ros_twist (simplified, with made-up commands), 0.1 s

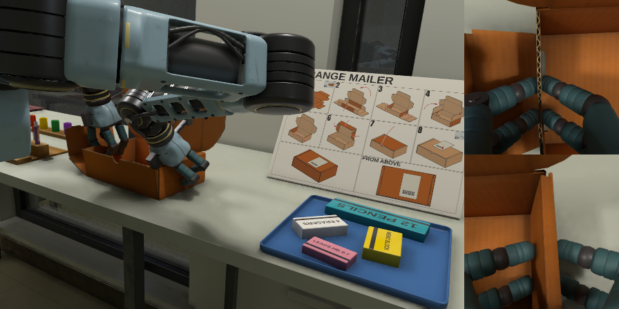R 464 -99 882, 59 -1 -81, -3 -100 0, 13, tips 19 -12 106, 19 17 108, -19 18 108, -19 -14 107. L 444 121 901, 25 -2 -97, -5 -100 1, 0, tips 19 4 129, 19 -8 125, -19 -8 126, -19 6 126. Base. Camera -158 -618 1174, 81 52 -27, 55 -83 5

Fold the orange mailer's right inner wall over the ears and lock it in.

right_twist: {linear: {x: 0.007, y: -0.011, z: -0.011}, angular: {x: 0.07, y: 0.01, z: 0.12}}
right_gripper: {position: 0.011}
right_thumb: {thumb_x: 0.000, thumb_y: 0.030, thumb_z: -0.010}
right_index: {index_x: 0.000, index_y: -0.031, index_z: -0.022}
right_middle: {middle_x: 0.000, middle_y: -0.031, middle_z: -0.020}
right_ring: {ring_x: 0.000, ring_y: 0.040, ring_z: -0.020}
left_twist: {linear: {x: 0.000, y: 0.000, z: 0.000}, angular: {x: 0.00, y: 0.00, z: 0.00}}
left_gripper: {position: 0.000}
left_thumb: {thumb_x: 0.000, thumb_y: 0.000, thumb_z: 0.000}
left_index: {index_x: 0.000, index_y: 0.000, index_z: 0.000}
left_middle: {middle_x: 0.000, middle_y: 0.000, middle_z: 0.000}
left_ring: {ring_x: 0.000, ring_y: 0.000, ring_z: 0.000}
cmd_vel: {linear: {x: 0.000, y: 0.000}, angular: {z: 0.00}}
